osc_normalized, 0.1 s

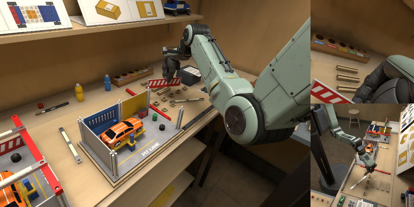R 224 -568 936, 4 -5 -100, 23 -97 6, 0, tips 19 46 148, 30 63 150, 8 64 150, -14 52 68. Base. Camera 326 148 1292, -6 -82 -57, -100 2 8

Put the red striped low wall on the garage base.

[0.005, 0.067, 0.034, 0.006, -0.006, -0.105, 1.00, 0.000, 0.000, 0.000, 0.000, 0.000, 0.000, 0.000, 0.000, 0.000, 0.000, 0.000, 0.000, 0.000, 0.000, 0.000]
